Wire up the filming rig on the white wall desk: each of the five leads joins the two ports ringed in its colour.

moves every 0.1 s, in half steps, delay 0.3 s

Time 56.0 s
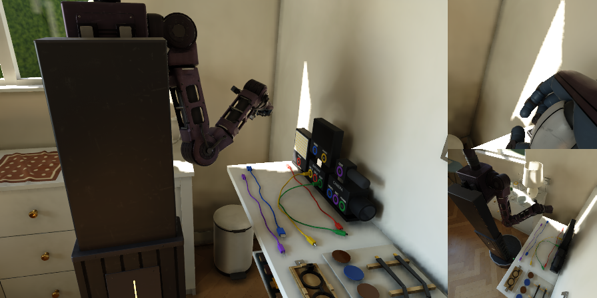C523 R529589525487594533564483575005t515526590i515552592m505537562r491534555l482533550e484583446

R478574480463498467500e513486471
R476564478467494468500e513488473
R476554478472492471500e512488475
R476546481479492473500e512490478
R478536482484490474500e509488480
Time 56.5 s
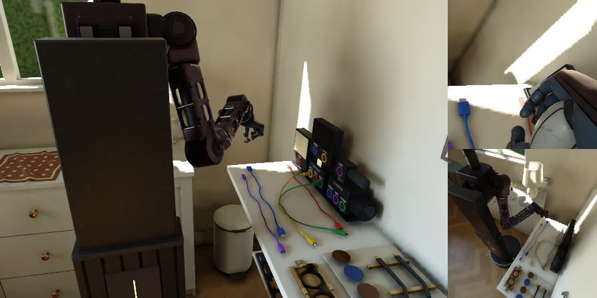C523 R526608521509600502562493578005t515526590i515552592m505537562r491534555l482533550e486581440

R479530484485490478500e506490483
R481522485489490483500e506492486
R485516490492492486500e506494489
R487512493495494491500e503496492
R492506497497496494500e503496497
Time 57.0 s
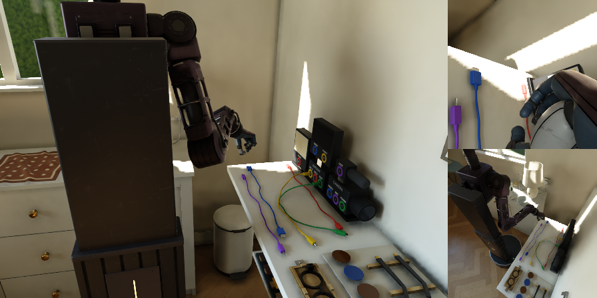C523 R522617516529595488555493583005t515526590i515552592m505537562r491534555l482533550e488578435

hold
R497500500499500499500
hold
hold
hold
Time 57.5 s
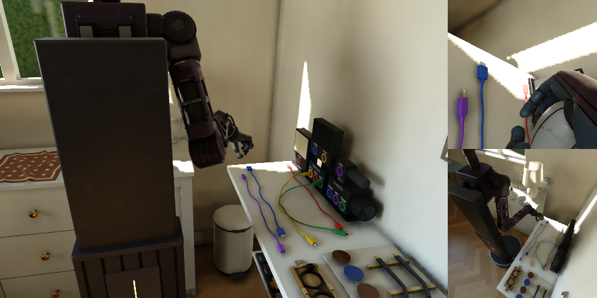C523 R520620514535593486552493585005t515526590i515552592m505537562r491534555l482533550e489577433

hold
hold
R497500503
hold
R497500503
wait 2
B501500498
B502500490
B505500478
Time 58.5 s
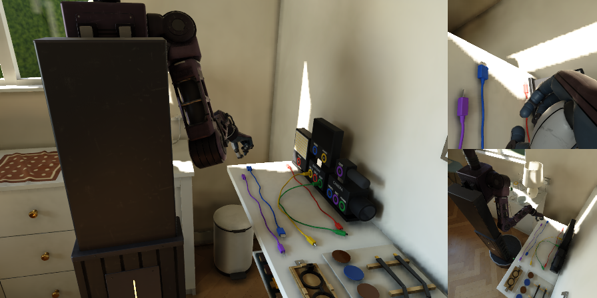C523 R520620514535592486552493585005t515526590i515552592m505537562r491534555l482533550e489577433

B508501465
B511501454
B513501443
B515500434
B516500428
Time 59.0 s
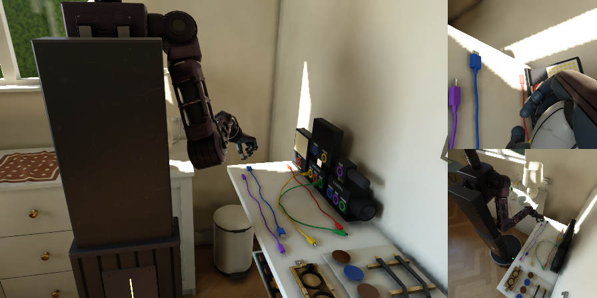C523 R525620510534593483558493581005t515526590i515552592m505537562r491534555l482533550e488577432

B517501422
B518501419
B519501417
B519500417
B518500419
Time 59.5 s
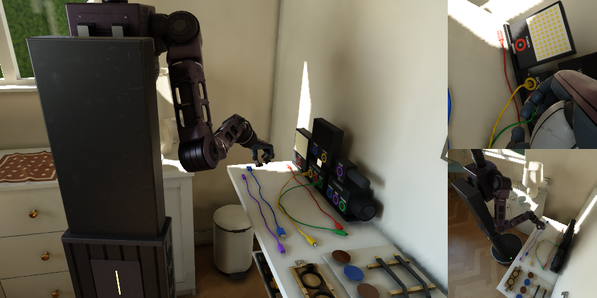C523 R539620493529593476576493565005t515526590i515552592m505537562r491534555l482533550e484577426

B517500423
B516501429
B514501438
B512501447
B510500456
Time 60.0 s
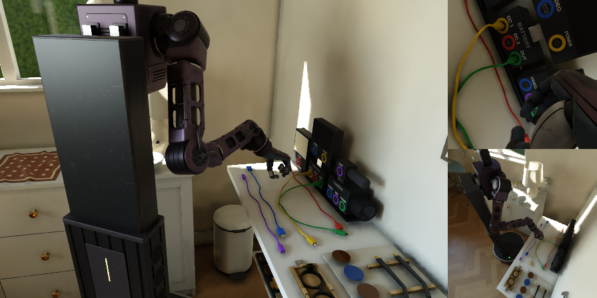C523 R549620470521593468591493541005t515526590i515552592m505537562r491534555l482533550e477577421

B508500467
B505500480
hold
hold
hold
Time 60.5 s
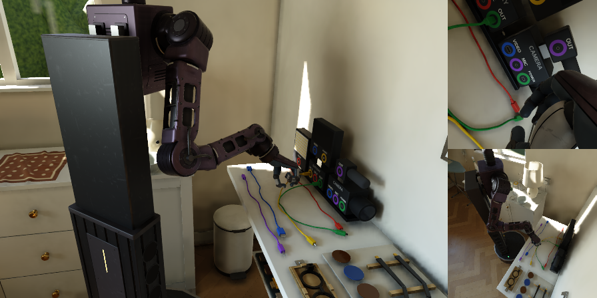C523 R551620456515593465597493525005t515526590i515552592m505537562r491534555l482533550e472577419

hold
hold
R520504499496494498500t499497500i499503500e527492485
R544508496492486496500e549488476
R572516489488476492500t500497500
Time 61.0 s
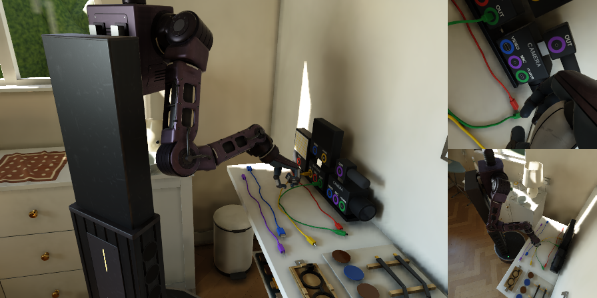C523 R551620455515592465597493525005t515526590i515552592m505537562r491534555l482533550e472577419

R589526487486470490500i500501500
R597538485484466489500
R595546485482466489500
R587550487484468489500
R572548489486470490500
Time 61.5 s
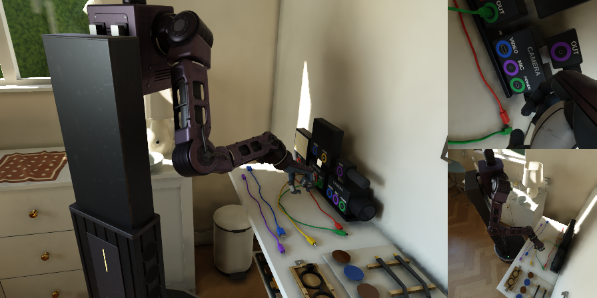C523 R565623453526589461591491540010t514523590i514555592m505537562r491534555l482533550e482575415

R554540492490476492500
R540530493492482494500
R522518499494490496500
hold
hold
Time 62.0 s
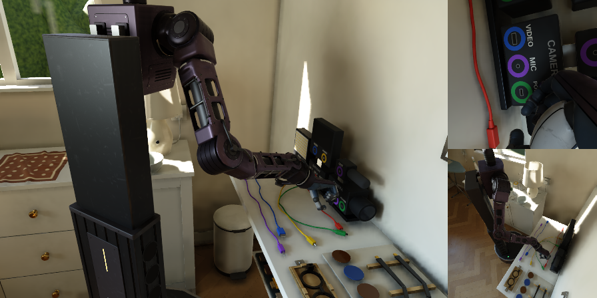C523 R584634449542581460578490562010t515523590i515555592m505537562r491534555l482533550e498573417

hold
R506514496506512504500
R516532495512524508500
R520546495514526508500
R516548497510518506500
R508542498
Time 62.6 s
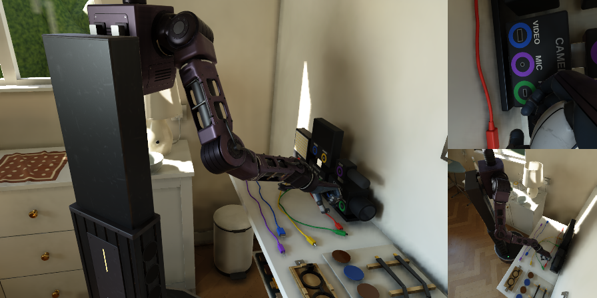C523 R586637449541582459579490560010t515523590i515555592m505537562r491534555l482533550e500574420

R502532498500504500500
R494518500500506500500
R486508500500508500500
R478500499500510500500
R472500497498512500500t500500501
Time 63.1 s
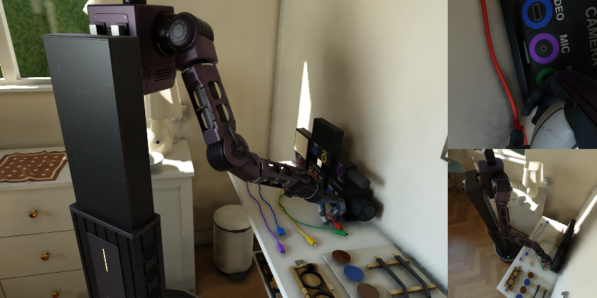C523 R589646448534585460586490551010t515523590i515555592m505537562r491534555l482533550e502577428

R472500495500512500500
R478500497500510500500
R486500498500506500500
R494498500e500498496
R500486502498504500500t501499501e504496490
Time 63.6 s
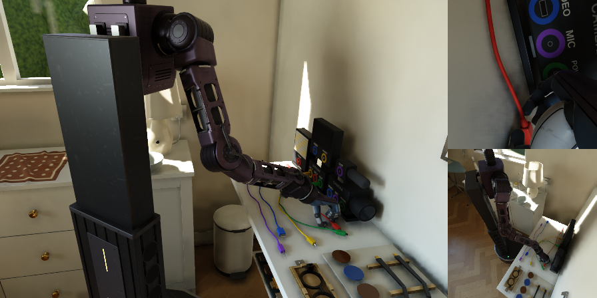C523 R584647447530585457589490544010t514524590i515555592m505537562r491534555l482533550e497579429

R502474502500506500500e504496490
R502476504500506500500t500499500e502498494
R500486502
Rt500500499
hold
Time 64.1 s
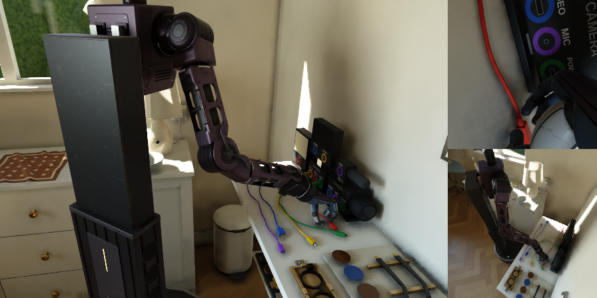C523 R583644447528585456592490539010t515523591i515555592m505537562r491534555l482533550e496579428

hold
R500482504498514502500t500501500i500498500
R500464506498526504500t500504499i500496498m500500499r500500499l500500499
R498454510498534504500t500501500i500499500m500500501r501500500l500500501
R494460508498530504500t500503499i500497499m500500499r500500499l500501500
R496474506500520504500t500499500i500499500m500500501r500500501l500500501
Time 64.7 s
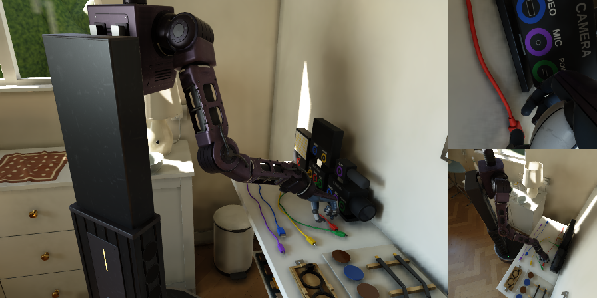C523 R583643447526585455593491537010t515523590i515555592m505537562r491534555l482533550e496579428

R498488502500508502500t500502499i500497499m500500499r500500499l500500499
Rt500501501i500500501m500500501r500500501l500500501
Rt500501500i500499500r499500500l501500500
Rt500499501i500501501r500500501
R502508502500496500500t500500501
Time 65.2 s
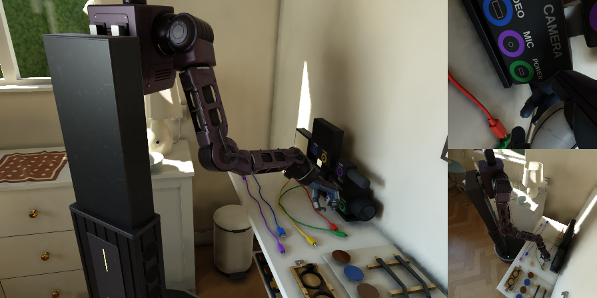C523 R582635448514586451598494518006t515526590i515552591m505536562r492534555l482533550e496581433

R510524500498490500500
R514540496498486500500
R512550494500484500500
R506550494500488500500
R502540496
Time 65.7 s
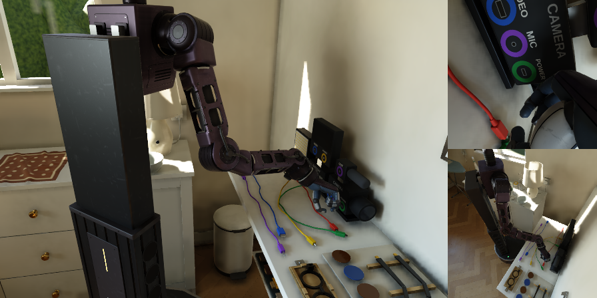C523 R583637448515586451598494521005t515526591i515552592m505536562r492534556l483533550e497581433

R500524500
hold
R498504502
Rt501500500
hold
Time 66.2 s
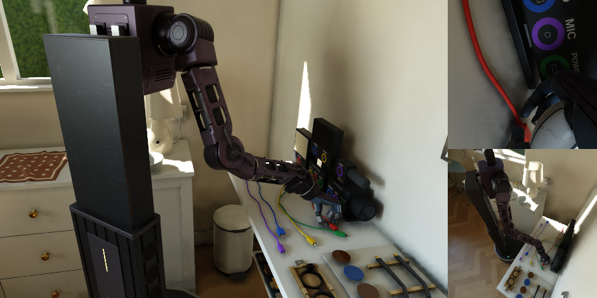C523 R585647446519585451596494528005t514527591i515552592m505536562r492534556l483533550e500580435

Rt501504500i500495500
hold
R498502500500500500500i501495500
Rt501503500i501495500
Rt500502500i500495500
Rt500503500i500495500
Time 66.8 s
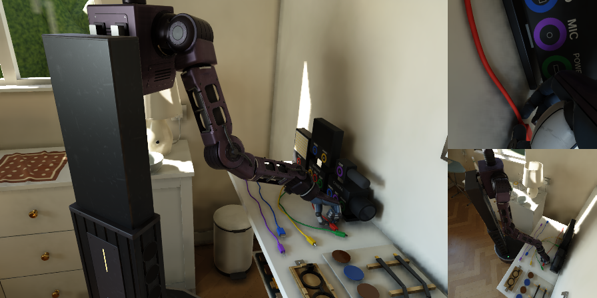C523 R585647447520585452596494528000t514530590i515550592m505536562r492534556l483533550e500580435

Rt500501499i500497499r500500499
Rt501504497i501494497m500500498r500500498l500500498
Rt501505497m500500497r500500497
Rl500500498
Rm500500497r500500498l500500498
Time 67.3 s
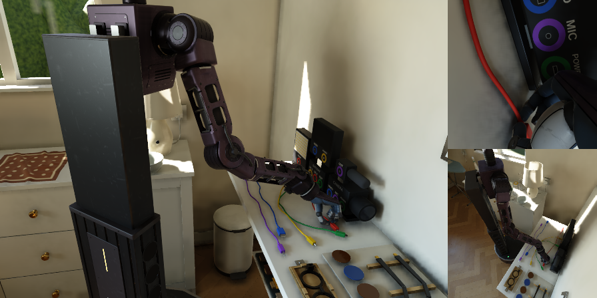C523 R585647447520585452596494528000t514531591i515547592m505536562r492534556l483533550e500580435

Rr500500498
Rm500500497r500500498l501500498
hold
R496494500m500500497r500500498l500501498
R492478500
R488462502500492500500m500500498r500500498l500500498
R480454505500478500500t501504498i501496498m500501499r499501499l500501499
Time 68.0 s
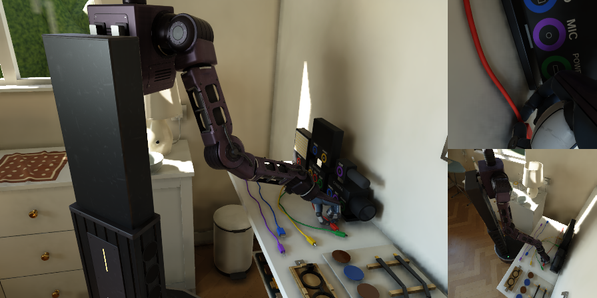C523 R585647447519585452596494528000t514531590i515547592m505537556r492533550l483533545e500580435

R471458515500464500500t501503499m500501500l500501500
R467466523500458500500m500500502r500501501
R465476533500456502500r500501501l500500501
R465482539500456502500t500504498
R466488543502458502500i500495498
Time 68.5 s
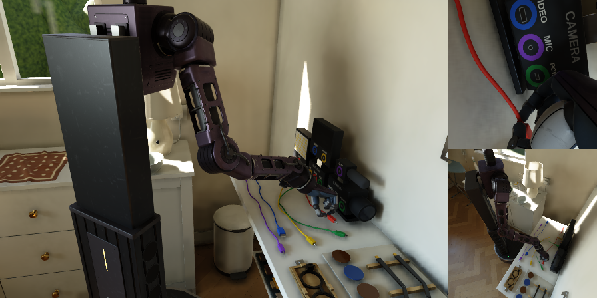C523 R581638449528585456589494545000t515531591i516546592m505537555r492534549l482534544e495577423

R468492545502458502500t501505497i501495497m500501499r500501499
R472494547502456502500t501505498m500501498l500500499
R474496549500456502500t501503498i501497498m500500499
R476498549500456502500t500504498i500496498m500500501l501500500
R478500549500458502500t500503499i500497499r500499501
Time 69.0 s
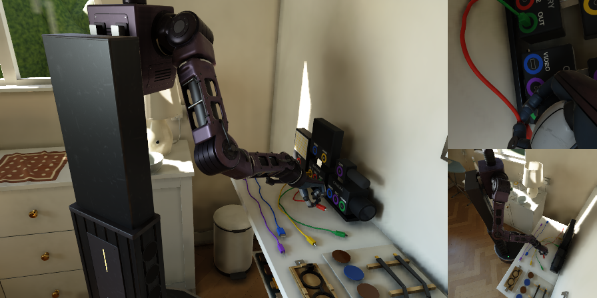C523 R574636457539586467571495570000t515531591i516546592m505537555r492536549l482534545e495572414

R482500551502456500500l500500501
R484500553502456502500i501497498m500500501
R486500554502456502500r500500501l500500501
R488500554500458502500
R488502554502458502500t500504498i500496498
